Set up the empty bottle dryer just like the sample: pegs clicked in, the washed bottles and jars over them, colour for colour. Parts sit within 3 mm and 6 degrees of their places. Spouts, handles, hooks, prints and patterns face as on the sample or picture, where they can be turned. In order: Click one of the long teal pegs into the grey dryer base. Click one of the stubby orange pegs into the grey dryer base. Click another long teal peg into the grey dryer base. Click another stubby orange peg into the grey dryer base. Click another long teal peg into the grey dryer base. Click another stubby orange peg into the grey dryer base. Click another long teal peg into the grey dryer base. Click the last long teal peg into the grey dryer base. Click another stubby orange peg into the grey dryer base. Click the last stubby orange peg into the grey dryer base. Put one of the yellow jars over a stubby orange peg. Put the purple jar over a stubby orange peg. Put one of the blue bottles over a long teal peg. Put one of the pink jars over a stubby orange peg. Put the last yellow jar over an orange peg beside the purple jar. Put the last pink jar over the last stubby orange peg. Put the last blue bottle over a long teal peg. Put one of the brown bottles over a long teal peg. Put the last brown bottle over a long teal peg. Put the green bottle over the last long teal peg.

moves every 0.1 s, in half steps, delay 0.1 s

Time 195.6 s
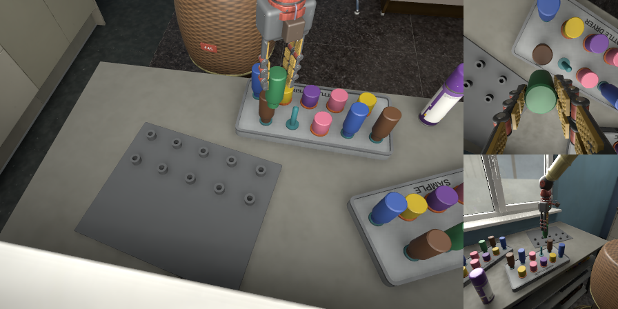C559 R520622371499600500594501535042e498486450

R575528531500490498500
R544530519
R517530508
R500520502
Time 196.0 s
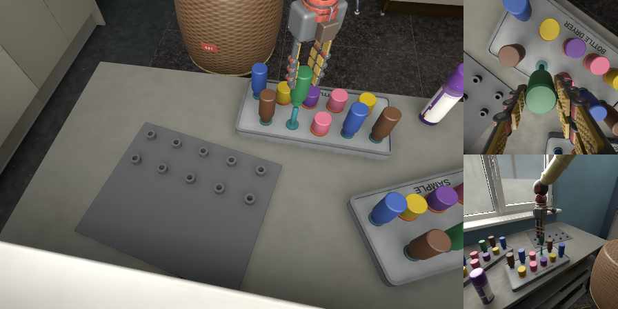C559 R531628375499600500592501539042e503488449

R498506502
hold
hold
hold
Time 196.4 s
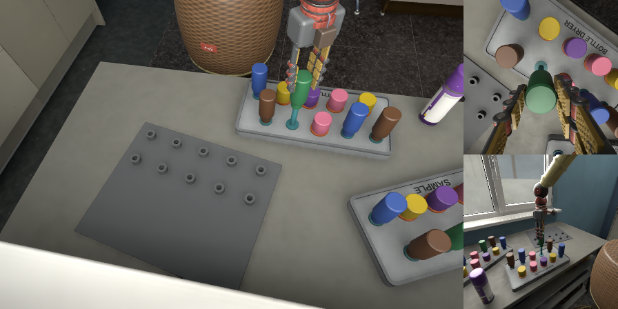C559 R531629375500600500592501539042e503489448

hold
hold
R498520502
R498546502
R498564504
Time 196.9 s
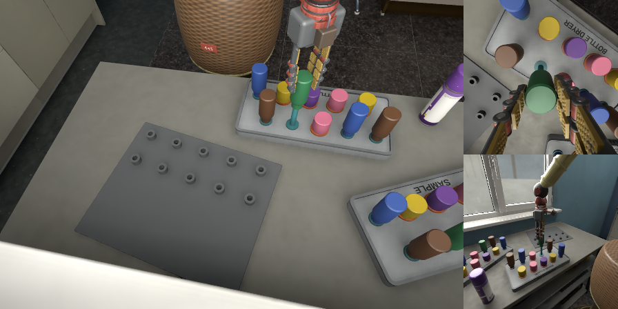C559 R531632375500600500592500539042e504491446

R500562502
R498556502
R498546502
R498532504
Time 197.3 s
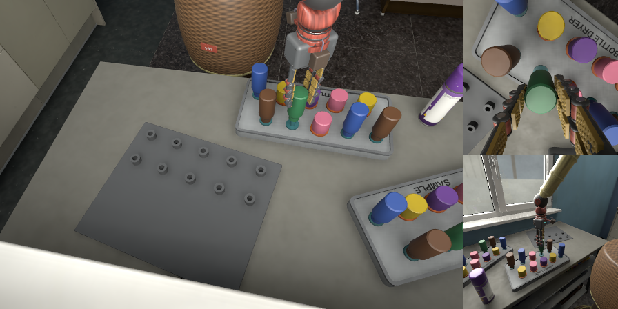C559 R531645375499600500592500539042e506497439

R500522504500498500513
R500508504
R500500504498500500500
hold
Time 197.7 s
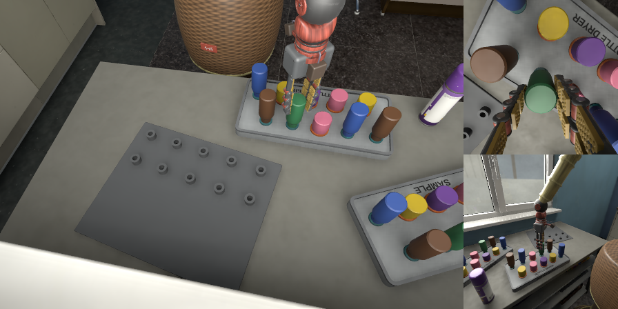C559 R531650375499600500592500540042e507498438

hold
R498496502
hold
hold
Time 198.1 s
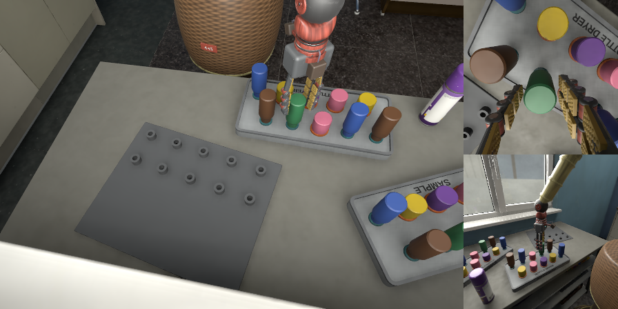C559 R531650375499600499592501539055e507498438

hold
R500476504
R497454506
R494432517
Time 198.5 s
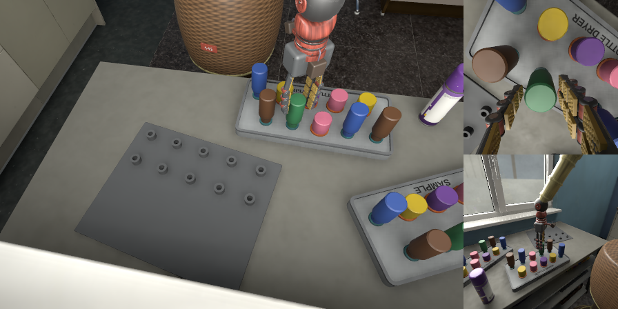C559 R531646375500600499592501539055e506496440

R486426537500500500515
R477436560
R468450579
R465462588502500500500
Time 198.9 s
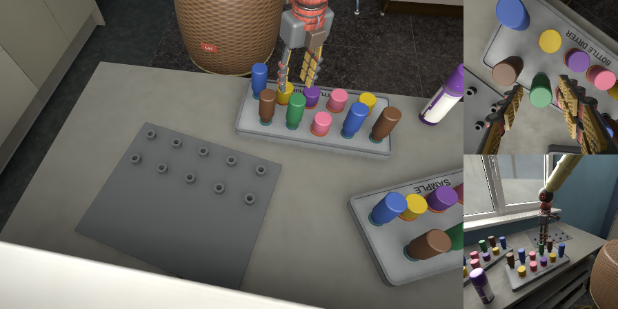C559 R527633385500600499592501539055e501487454

R467464587
R471468577
R474472565
R480480548
